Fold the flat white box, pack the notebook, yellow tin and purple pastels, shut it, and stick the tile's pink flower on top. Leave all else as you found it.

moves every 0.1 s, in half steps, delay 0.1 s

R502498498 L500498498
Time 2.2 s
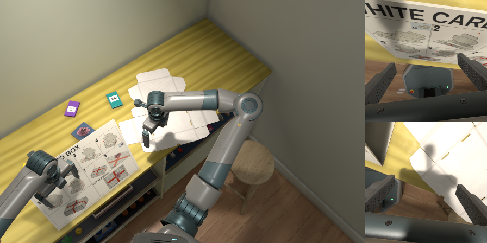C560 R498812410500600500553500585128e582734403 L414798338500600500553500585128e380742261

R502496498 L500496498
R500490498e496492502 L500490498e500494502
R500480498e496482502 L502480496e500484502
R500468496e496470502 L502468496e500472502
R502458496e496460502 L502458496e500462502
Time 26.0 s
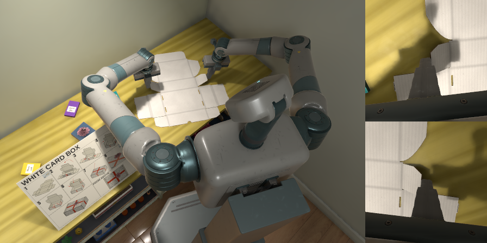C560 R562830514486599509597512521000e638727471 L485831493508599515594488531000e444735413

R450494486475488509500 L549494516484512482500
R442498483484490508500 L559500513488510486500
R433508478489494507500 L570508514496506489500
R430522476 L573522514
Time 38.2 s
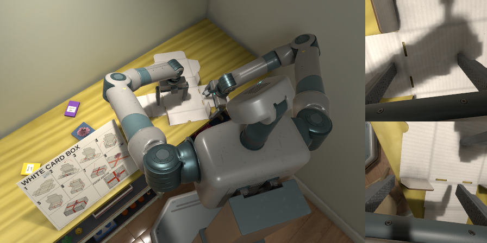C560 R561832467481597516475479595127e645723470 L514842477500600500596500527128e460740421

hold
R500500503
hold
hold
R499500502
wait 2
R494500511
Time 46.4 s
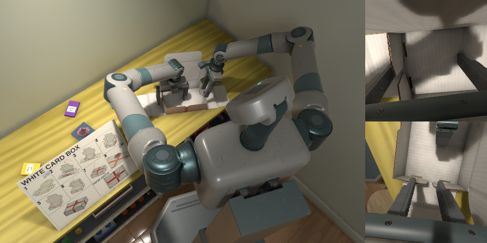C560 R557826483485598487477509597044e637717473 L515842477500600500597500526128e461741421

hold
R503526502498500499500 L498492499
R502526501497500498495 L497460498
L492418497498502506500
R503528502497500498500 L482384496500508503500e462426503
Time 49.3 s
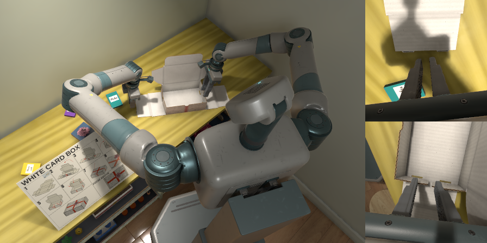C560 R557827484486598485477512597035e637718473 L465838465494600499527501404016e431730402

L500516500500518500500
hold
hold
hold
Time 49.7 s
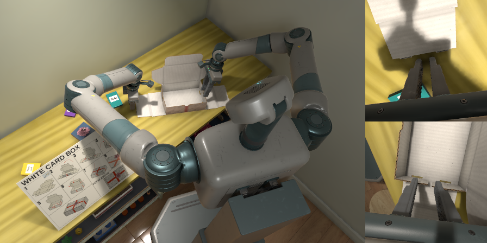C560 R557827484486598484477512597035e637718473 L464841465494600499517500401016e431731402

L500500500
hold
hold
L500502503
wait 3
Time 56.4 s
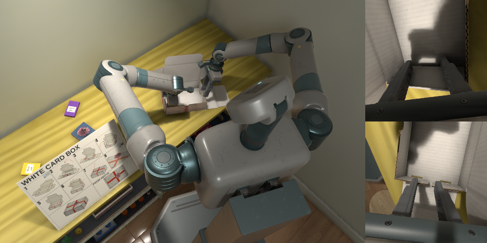C560 R557827484485598484477512596035e637718473 L509838476489594532519534408058e456726422

L502442507525500507522
L494432508529496508500
L489438511525494507500
L490460510515494504500
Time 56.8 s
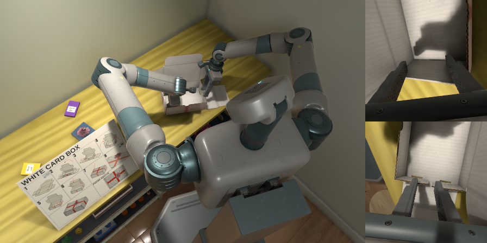C560 R557827484485598484477512596035e636718473 L509828477485588545519547414080e454722422

hold
hold
hold
hold
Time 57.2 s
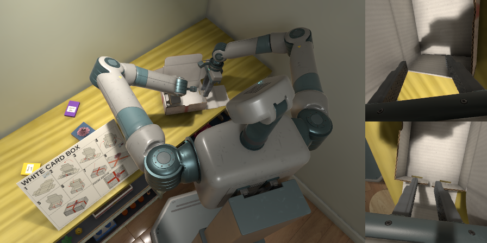C560 R557827484485598484477512596035e636718473 L509826478484587547520550416080e453721422

hold
L484504498500488500500
L471508495500478500500
L470512497499478502500
L473518499499484502500
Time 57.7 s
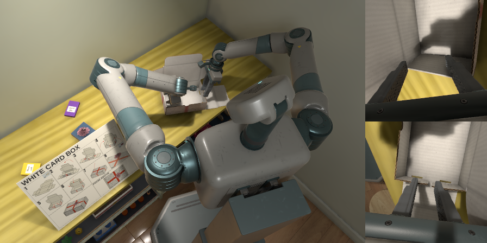C560 R557826484485598484477512597035e637718473 L507826478481587546527550418080e453723422

L479530501498492503500
L489540501496496502500e516522505
L492544504493498502500
L493540502
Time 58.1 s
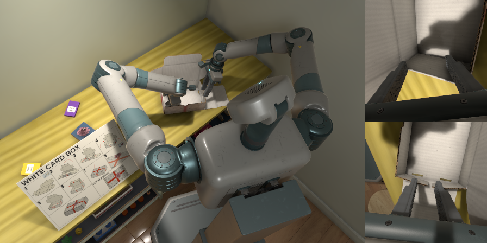C560 R557826484485598486477511597036e637718473 L506829479479587545530550419081e454725422

L494540501490498500500
hold
L493536499490500497500
hold
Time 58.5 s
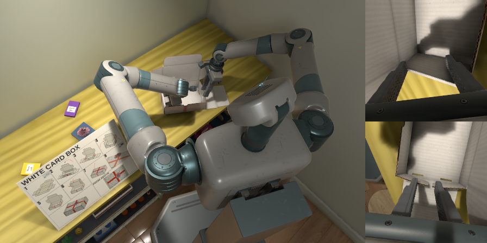C560 R557826484485598485477511597036e636718473 L506830479477586546530551420081e456726422

hold
hold
R498532499 L495518503488506496500
R498534499 L496504505490510497500
R496534499 L493500505492510497500
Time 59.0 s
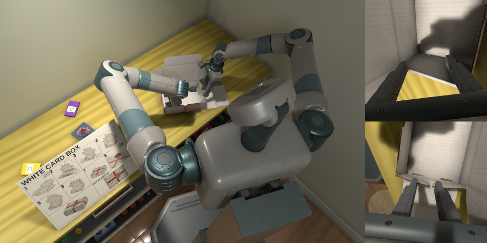C560 R557826484485598485477511597035e636718473 L506830479477585546530552420081e455725422

R496536499 L492498504
L490496500
L488496499
L491496498
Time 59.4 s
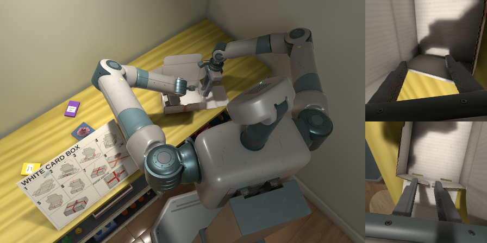C560 R557827484485598484477512597035e636718473 L505829480480587546527550418080e453724422

hold
hold
L493508499
L492514501499502502500
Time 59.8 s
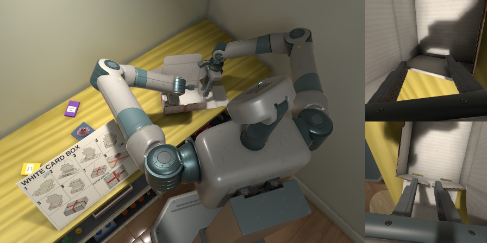C560 R557827484485598484477512597035e636718473 L505829479481587545528549417080e453724421

L492522501
L489528501496504502500
L489534501
L488540503492502501500
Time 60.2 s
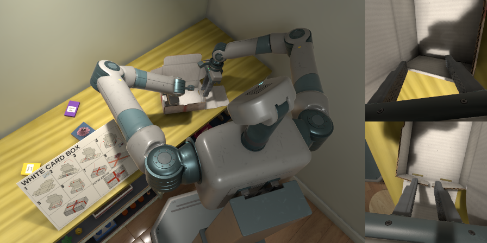C560 R557827484485598485477511597034e636718473 L505829479481587546527550417080e453725421

hold
L488540503
hold
hold
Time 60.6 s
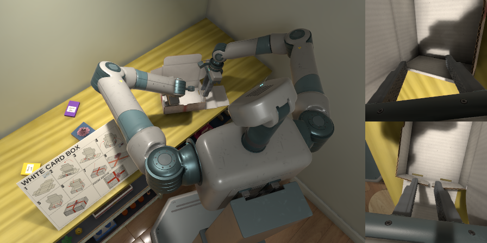C560 R557827484485598485477511597034e636719473 L505830480480586547527551418081e453725421

L499514504e509492507
L508494506490502500500e511476511
L511488506
hold
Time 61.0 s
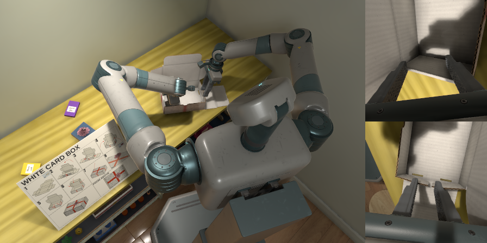C560 R556827484486598484477512597035e636718473 L506829480480587545527549417080e455724422

hold
hold
L500500500498502499500
hold
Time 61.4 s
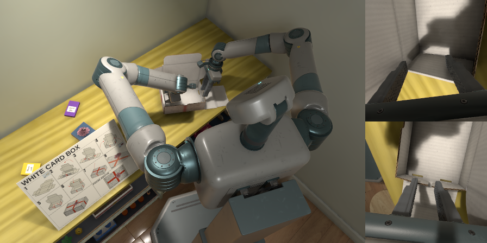C560 R556827484486598484477512597035e636718473 L507828480480588544526548416080e455722423

hold
hold
L492504497
R501534498 L487506494502500501500
R501530498 L485512493
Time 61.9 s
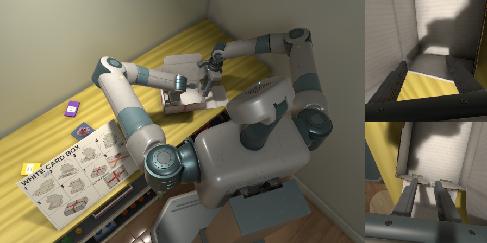C560 R556827484485598484477512596035e636718473 L507828480481588544526548416080e454722422

R501526498 L487518494502502501500
R501520498 L490524497
R501514498 L492528497
R501510498 L492534497496500499500
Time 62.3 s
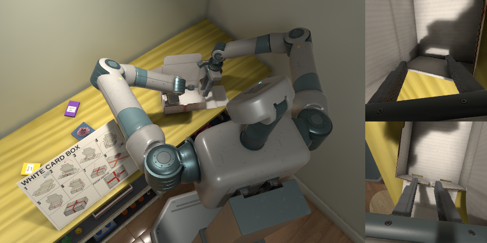C560 R556826484486598484477512597036e636718473 L505829480481587546525549417080e453724421

R500510500 L493538499493500499500
hold
L491534498
hold
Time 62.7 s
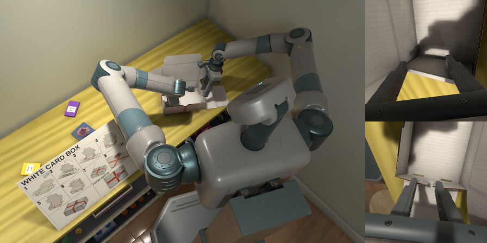C560 R557826483486598485477511597038e636718473 L505830480480586547525551418081e454725421

hold
R505490504 L501512498
R519472508502500497478 L510490500
R555472518507500491500e532462498 L512460501e501458508
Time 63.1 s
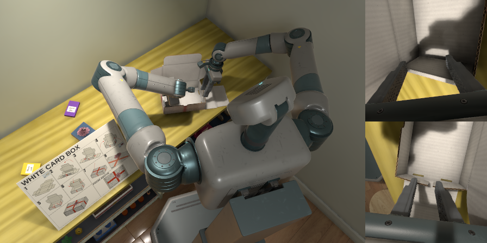C560 R557826483486598485477512597039e637717473 L505830480480586547525551418081e454725422

R593484524512498484500e541460497 L508438499489502494494e493440505
R624502526516496480500e552470492 L503440490482504494500e487440500
R636514528516496480500e554482489 L496464482472506491495e485454496
R635524529519496479500e561504484 L493490479463506486500e488470496
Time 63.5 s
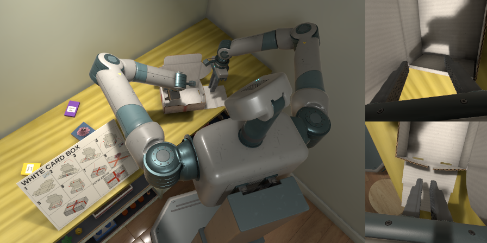C560 R572824488494599491476507597016e646711471 L506822480482590541525544414069e453716422

R628534532516496480500e556522483 L491502485460508483495
R603554525514496483500e542540485 L491504485460508483500
R576570519510496487500e517548491 L490504484460508483494
R541574509506498492500e491548498 L489502481461508485500
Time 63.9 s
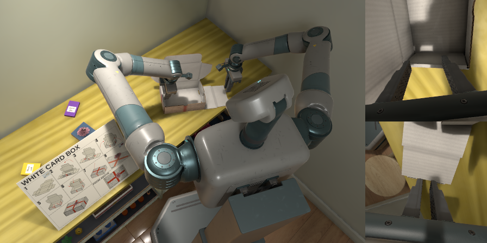C560 R592830493505600500475501597016e655715469 L505822478491598520524521405058e451713422

R519564502 L489504481463508486500
R504540498 L494526485473506489500
L496546489
L499544494
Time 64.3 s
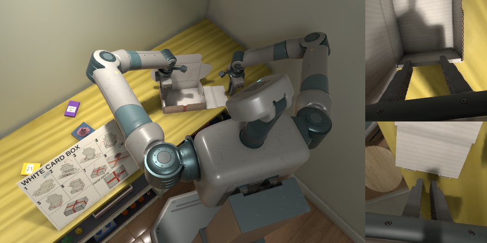C560 R595840494507600502474500597016e653720469 L504824476499600501521501402058e452716422

R500500497
hold
hold
hold
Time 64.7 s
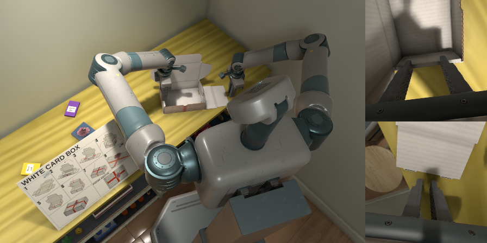C560 R595840494507600502474500597016e653720469 L504825476500600500521500402058e452717422

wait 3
R497498500
hold
hold
R490506500
R484510498500502500500
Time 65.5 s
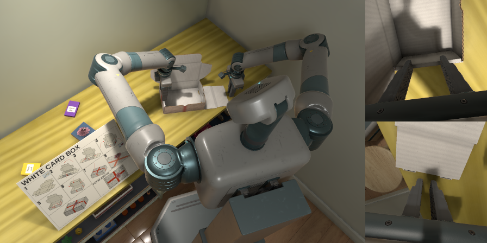C560 R595840494507600502474500597016e652720469 L504825476500600500521500402058e452717422

R477512497
R478508496
R482504496
R488500499502500501500
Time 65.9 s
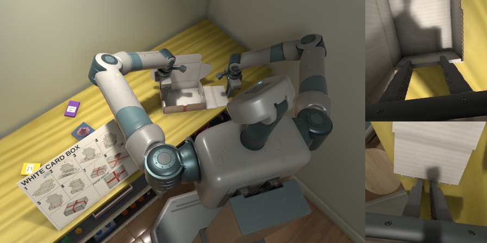C560 R593841493507600502475500597016e650722469 L504825476500600500521500402058e452717422

R491494498512498504500e517502495
R491486498522500507500e538510487
R490480497522512514500
R488474496514522521500
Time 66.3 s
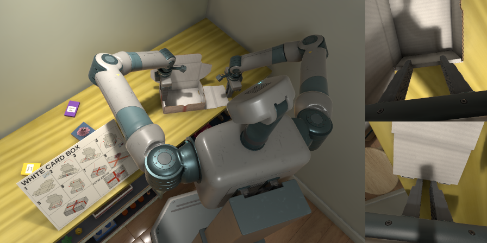C560 R592840493505599511477490597016e654723468 L504825476499600500521500402058e452717422

R484466495503522528500
R478458496498514532500
R465454493493508535500
R452456490488504539500
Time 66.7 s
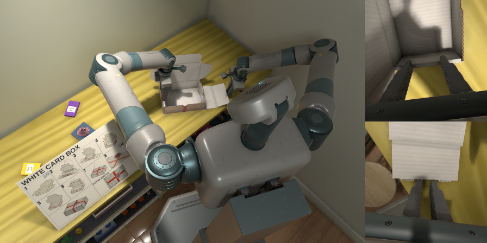C560 R591834493491599512488487598015e665722464 L504825476499600500521500402058e452717422

R443464488482508539500
R434470487479514540505
R429466493476524534500
R427456499473532527519
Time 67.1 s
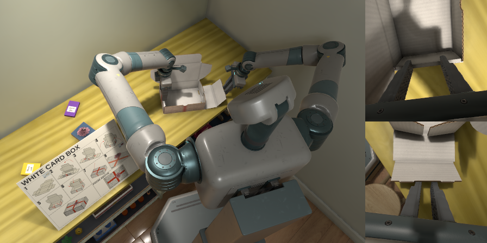C560 R582829491471596503497496600020e669722461 L504825476500600500521500402058e452717422

R418454504471536518500e466498517
R412464502469536511520e447500525
R408478497471534505500
R414494486473528502500
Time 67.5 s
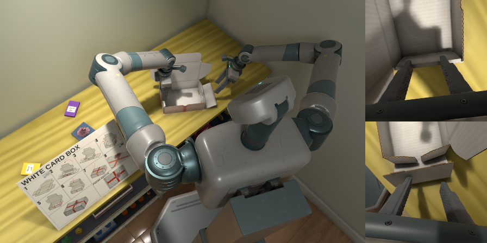C560 R569822490463593493516513598059e663722465 L504825476500600500521500402058e452717422

R440500489483520499500
hold
R488502499497504500500
hold
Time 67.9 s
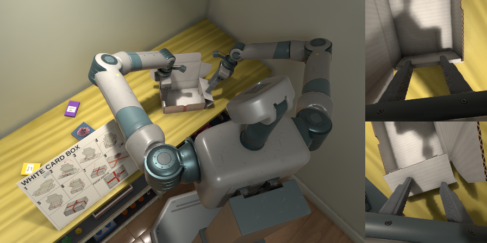C560 R562822489463592489524521595058e657724467 L504825476500600500521500402058e452717422

hold
hold
R487502497502508497500
R475504496508514493500
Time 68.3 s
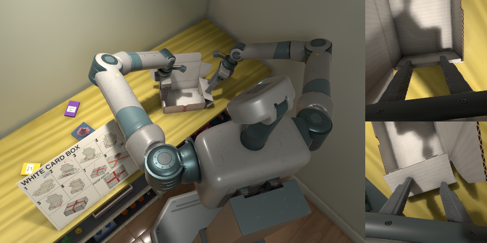C560 R561822489462592489525521595058e657724467 L504825476500600500521500402058e452717422

R465502493511514489500
R461500492517508485500
R461500492519502482500
R461504492520498480500e426476523
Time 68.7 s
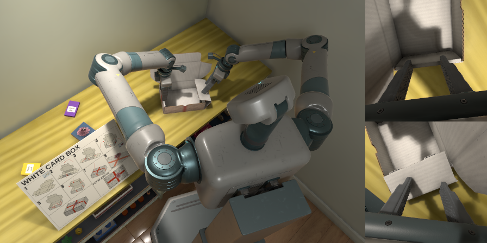C560 R556822488468595499531511594058e651721469 L504825476500600500521500402058e452717422

R461508492519498479500e423484521
R463510492520498478500e420490518
R475516493525496474500e419494515
R491522495531494471500e419496513
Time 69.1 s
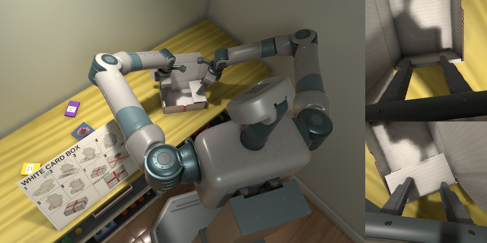C560 R550823486479597511531496595058e638718472 L504825476500600500521500402058e452717422

R501526498535492469500
R506528499536490470500
R506528499535490472500
R507528501530488475500
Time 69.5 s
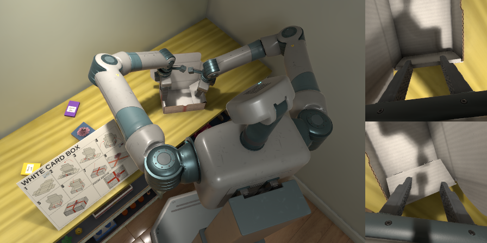C560 R550825486494595531524471593059e626718474 L504825476500600500521500402058e452717422

R506522499520490480500
R506516499512488484500
R499506502502478491500
R488498503495466493500
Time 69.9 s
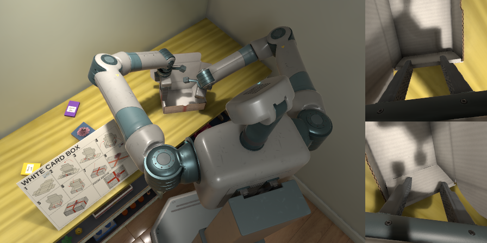C560 R550827486500591541515459590059e619719474 L504825476500600500521500402058e452717422

R479512501490458497500e506484502
R477534500490456497500
R481552495490458497500e502528497
R489558491492464494500e502546494
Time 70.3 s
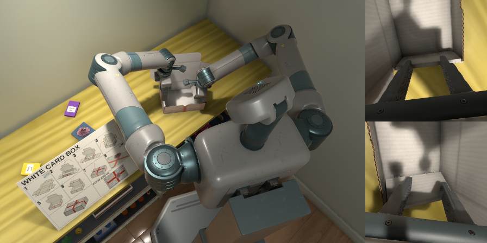C560 R546830486492593536493464593058e619718474 L504825476500600500521500402058e452717422

R508544496496474489500e507538495
R527526501501484486500e504514498
R537510508501492486500e503502500
R539506508503498487500e504496501
